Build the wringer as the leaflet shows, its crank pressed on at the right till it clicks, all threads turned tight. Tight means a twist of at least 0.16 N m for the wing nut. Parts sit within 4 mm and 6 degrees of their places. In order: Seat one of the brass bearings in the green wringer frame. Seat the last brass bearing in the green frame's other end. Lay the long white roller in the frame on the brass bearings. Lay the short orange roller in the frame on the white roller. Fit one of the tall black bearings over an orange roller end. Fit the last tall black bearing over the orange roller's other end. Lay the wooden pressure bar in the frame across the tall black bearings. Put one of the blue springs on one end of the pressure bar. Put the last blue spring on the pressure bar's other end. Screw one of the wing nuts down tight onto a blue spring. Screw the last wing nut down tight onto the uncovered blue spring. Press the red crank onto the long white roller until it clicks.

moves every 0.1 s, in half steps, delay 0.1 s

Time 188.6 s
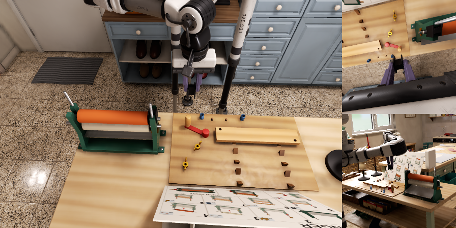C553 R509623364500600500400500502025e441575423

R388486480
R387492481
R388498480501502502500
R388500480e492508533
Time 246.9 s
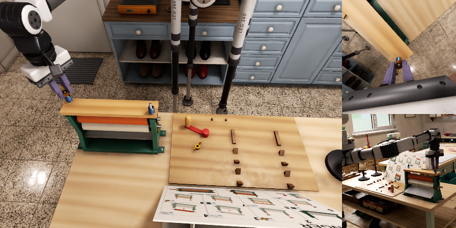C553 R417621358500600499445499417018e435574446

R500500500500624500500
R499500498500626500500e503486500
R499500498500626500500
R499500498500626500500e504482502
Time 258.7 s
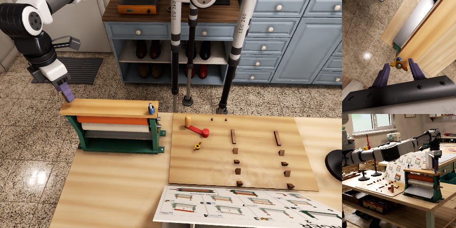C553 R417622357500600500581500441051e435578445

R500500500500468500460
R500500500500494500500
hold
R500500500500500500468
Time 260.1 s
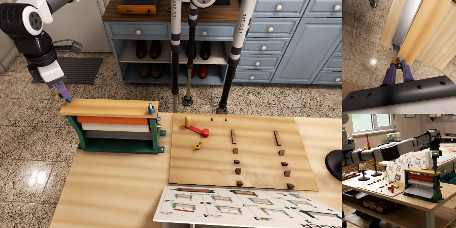C553 R417622357499600500548500412018e435577445

R500502500500612500500e501490502
R500502500500612500500
R500502500500612500500e501488502
R500500500499612498500
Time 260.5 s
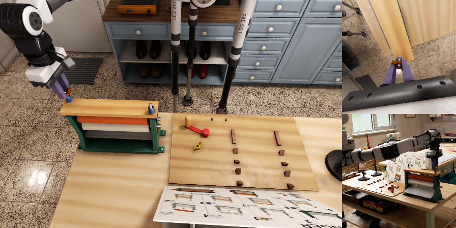C553 R417622357499600500472500404018e435576445

R500500500499612498500e501488502
R500500500500612500500
R499500498500612500500e503486500
R499500498500612500500
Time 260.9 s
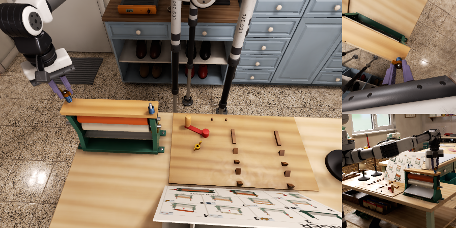C553 R417622358500600500412499452018e436574446

R499500498500602500500
R499500498500590500500e503490503
R499500498498572501500
R499500498500558500500
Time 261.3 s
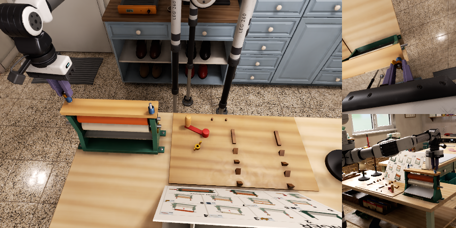C553 R417622358500600500402500521018e436572446

R499500498500544500500
R499500498498534501500
R499500498498528501500e501492502
R499500498500522500500
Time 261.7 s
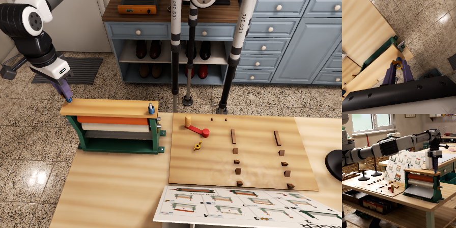C553 R417622358500600500415500552018e436571446

R499500498500514500500
hold
hold
hold
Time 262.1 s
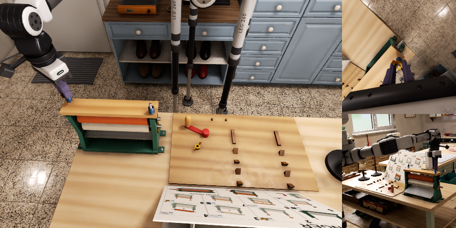C553 R417622358500600500420500560018e436570446

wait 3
R499500498498502501515
hold
hold
R499500498500500500500
hold
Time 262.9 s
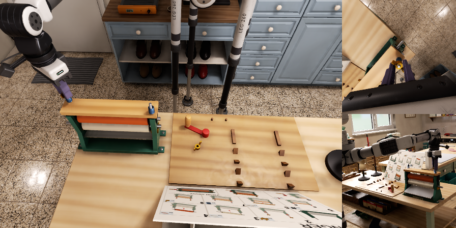C553 R417622357500600499421500561029e436570446

hold
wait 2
R500484500
R505466496500496500503
R525454474500478500500
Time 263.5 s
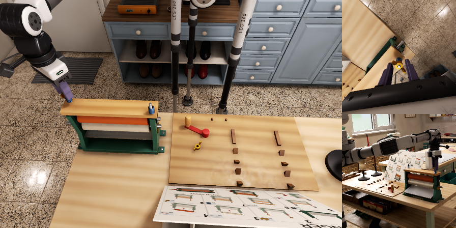C553 R417621357500600500420500561033e436570446

R551456449500456500500e512478456
R569472427500438500500e513488436
R581490420500428500500e515498429
R587506420500422500500e516508426
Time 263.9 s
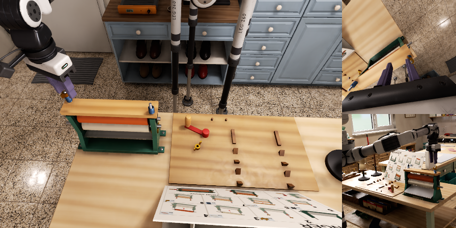C553 R426613349500600499407500538036e438566438

R592512426500418500500e517512430
R597520438500412500500e516516439
R602528450500410500500e515518447
R603538464500408500500e512524458
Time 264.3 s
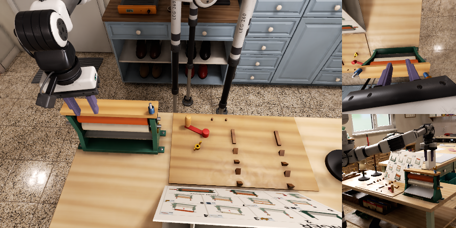C553 R444615334500600500402500481036e442568423

R605546475500406500500e508530467
R608550481499406498500e508532469
R608550484499406498500e511532464
R607550487500406500500e516530460
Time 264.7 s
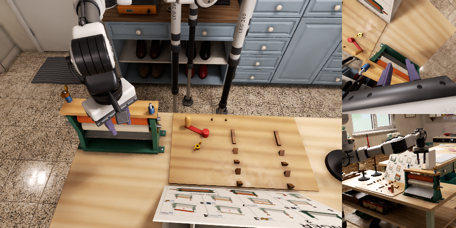C553 R466624328500600500434500425036e444574415

R606552491500408500500e519528457
R602558502500412500500
R597562514500416500500
R591568530500420500500e507538484
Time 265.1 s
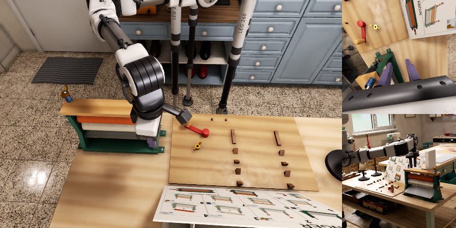C553 R487634326500600500493500400036e447580407

R588568538500424500500e507532486
R583570545500428500500e504534489
R580570547500432500500
R573576548500440500500
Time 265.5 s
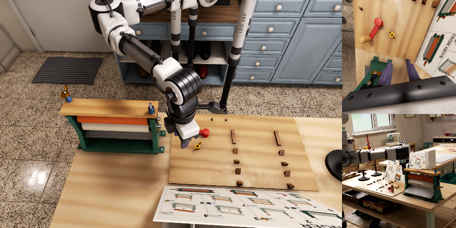C553 R505648334500600500546500411036e449587404

R562578544500448500500e508540491
R539566530500466500500e508528491
R519548513502484499500e503522497
R505526503e502510499
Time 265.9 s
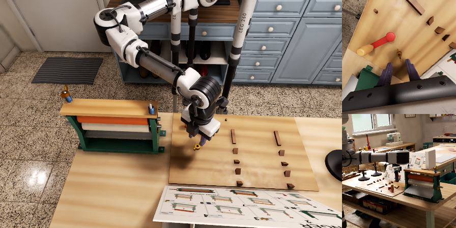C553 R518663343499600500575500434036e451595402

Re502500499
R500502500500500500500
hold
R500500500
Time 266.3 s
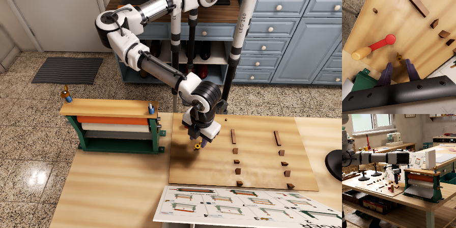C553 R519667343500600500576500435036e451596401

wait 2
R500510500
R502522499
R503536500
R502544499
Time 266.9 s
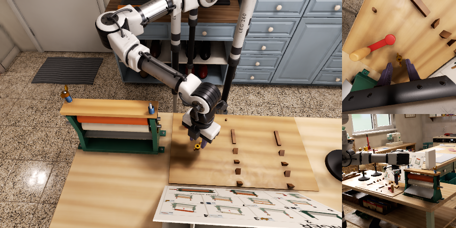C553 R519669343500600500576500435036e451597401

R500540500
R498530501
R500516500
hold
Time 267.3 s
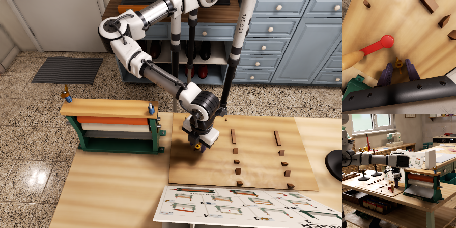C553 R519676343500600500576500435036e452602401

hold
R500500500500500500474
hold
hold
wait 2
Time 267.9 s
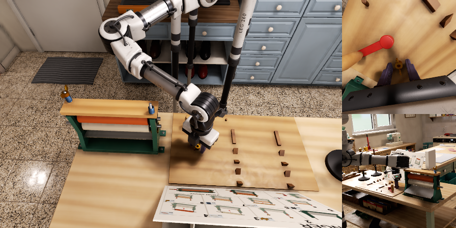C553 R519677343500600500576500435029e452602401

hold
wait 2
R500484500
R497464500
R494432500500498500500
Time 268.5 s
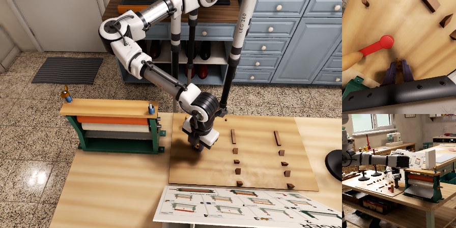C553 R519676343500600500576500435018e452602401

R490408501500494500500e490448506
R483394502500490500500e486438512
R474392504500486500500e481442521
R464392504500482500500
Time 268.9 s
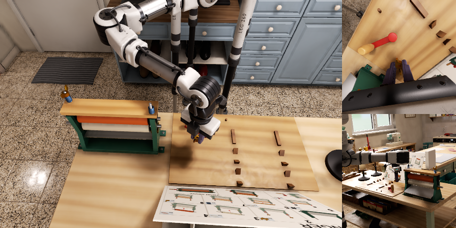C553 R517660343500600500579500438018e450592403

R459394504500480500500
R451398505502476499500e485452531
R449400505502474499500e483448538
R441402505500472500500
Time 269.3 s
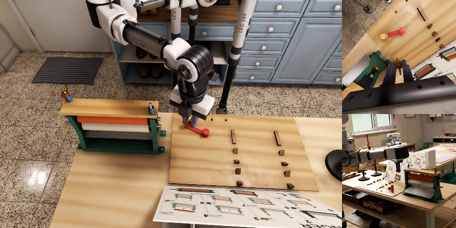C553 R509638344500600500587500450018e446583409

R437406507500470500500
R433410508500466500500
R429420506500464500500e491454539
R421450507501462502500e489452549
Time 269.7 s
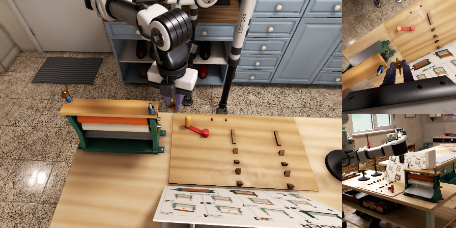C553 R496619345501600500595499470018e443575417

R423484508501462502500e487478546
R449516505500474500500e488508529
R477530501500488500500
R497524500
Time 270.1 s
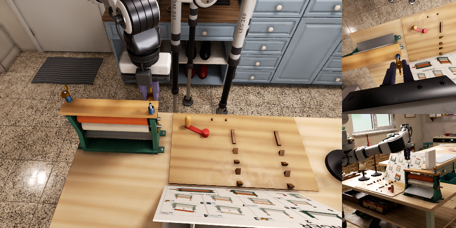C553 R482613346500600500600500493018e441570425

hold
hold
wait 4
R500502500
R499506498498502501500
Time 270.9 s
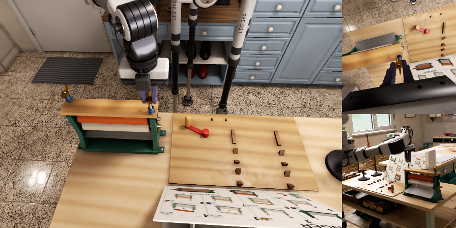C553 R482616346500600500600500495018e440572425

R500508497
R502510499
R502512499
R500512500
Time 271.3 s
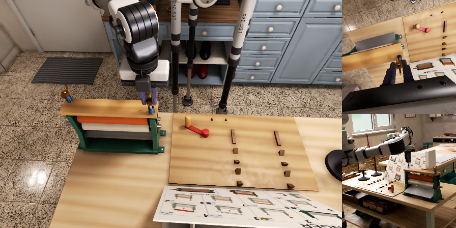C553 R482618346500600500600500494018e440572425

R500510500
R500510500
R500510500
R500508500
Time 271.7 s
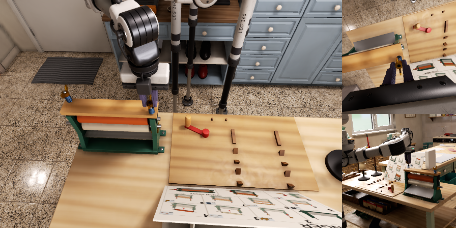C553 R482620346500600499600500494018e440574425

R500506500
R500502500
hold
hold
R500502500500546500500e501490502
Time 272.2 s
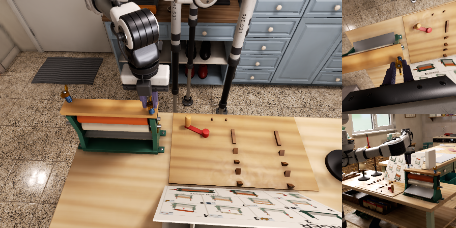C553 R482621346500600500600500494018e440574425

R500502500500592500500e503480503
R500502500500616500500e502476506
R500502500499618498500e504476505
R500502500499618498500e504474507
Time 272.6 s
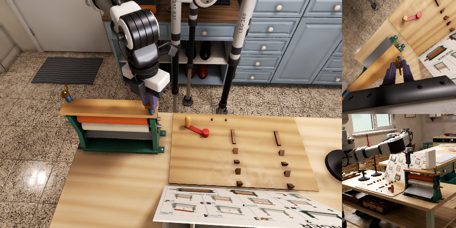C553 R482621346500600500578500438018e440571426

R502502499500618500500
R502502499500618500500e505472506
R502502499499618498500
R502502499499618498500e510466505
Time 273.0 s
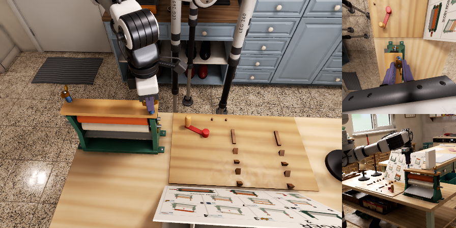C553 R482621346500600500507500400018e441566427

R502502499500618500500
R502502499500618500500e504484502
R502502499499618498500e500500500
R502502499499616498500
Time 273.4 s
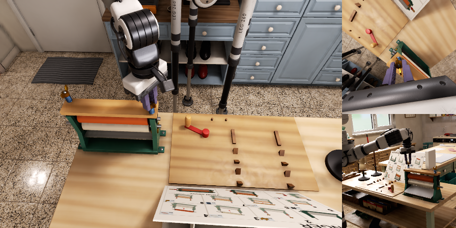C553 R482621346500600500431500427018e443561427

R502502499499616498500e499508498
R500502497500618500500
R500502497499618498500
R500502497499618498500e497508500
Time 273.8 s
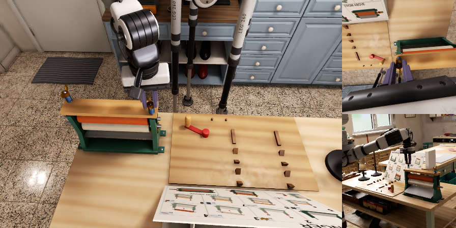C553 R482621346500600500400500501018e443561427

R500502497500618500500
R500502497500618500500
R500502497497618500500e498502501
R500502497498618501500
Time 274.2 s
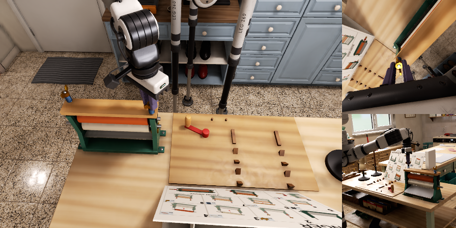C553 R482621346500600500433500574018e443560427

R500502497499618498500e497508500
R500502497499618498500e499506498
R500502497499618498500
R500502497500618500500
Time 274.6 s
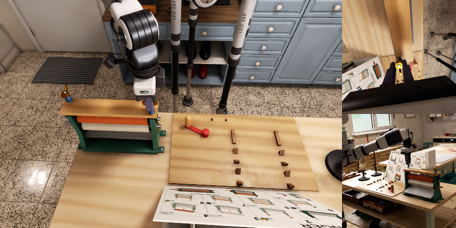C553 R482621346500600500509500600018e442561427

R500502497500610500533e511468504
R500502497498572501500
R502502499498530501500
hold
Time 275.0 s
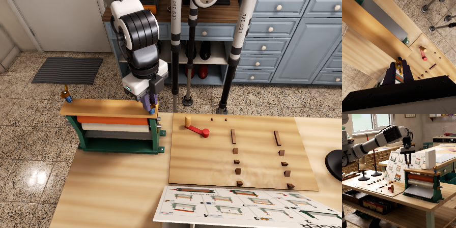C553 R482621346500600500566500575022e444556428

R500500500
hold
R498498501500492500500
R500500500500454500500
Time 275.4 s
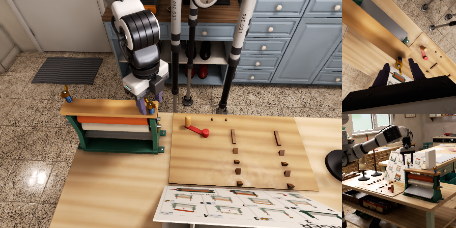C553 R482622346499600500566501575051e444556428

R500500500500414500500
R500500500500390500500e489532496
R499500498500386500500
R500502500500384500500e493528495
